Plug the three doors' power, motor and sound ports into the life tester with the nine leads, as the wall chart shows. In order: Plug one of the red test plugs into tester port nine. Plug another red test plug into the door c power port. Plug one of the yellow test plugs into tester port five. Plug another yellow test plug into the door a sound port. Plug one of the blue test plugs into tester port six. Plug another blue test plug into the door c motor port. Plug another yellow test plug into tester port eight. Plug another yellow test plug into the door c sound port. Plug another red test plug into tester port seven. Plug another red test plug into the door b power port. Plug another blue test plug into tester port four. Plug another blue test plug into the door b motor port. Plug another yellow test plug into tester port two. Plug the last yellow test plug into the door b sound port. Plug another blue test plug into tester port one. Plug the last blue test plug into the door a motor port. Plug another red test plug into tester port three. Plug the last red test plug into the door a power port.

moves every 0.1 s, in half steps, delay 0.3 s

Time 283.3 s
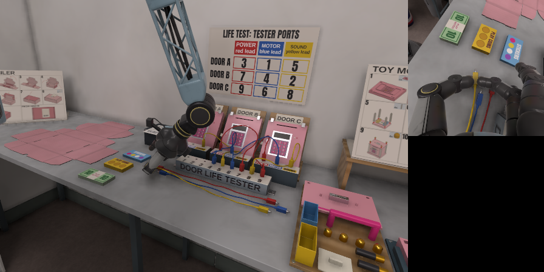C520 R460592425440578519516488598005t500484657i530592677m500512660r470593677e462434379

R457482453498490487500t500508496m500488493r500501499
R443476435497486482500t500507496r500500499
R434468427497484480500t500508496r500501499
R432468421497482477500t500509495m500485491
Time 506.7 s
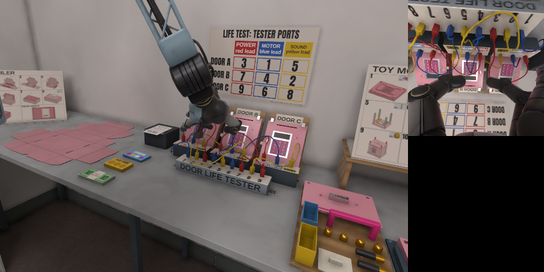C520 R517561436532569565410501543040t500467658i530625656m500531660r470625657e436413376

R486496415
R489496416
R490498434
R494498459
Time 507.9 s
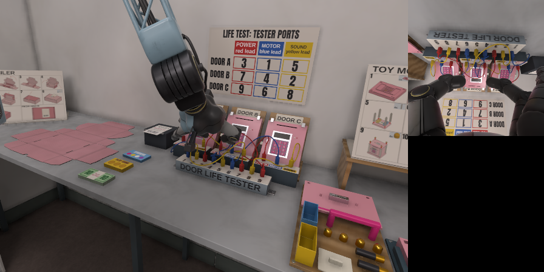C520 R513559411533568566410501544040t500467658i530625656m500531660r470625657e436409373

hold
hold
hold
hold
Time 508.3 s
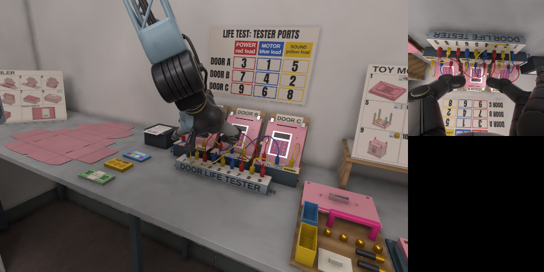C520 R513559411533568566410501544040t500467658i530625656m500531660r470625657e436409373

done
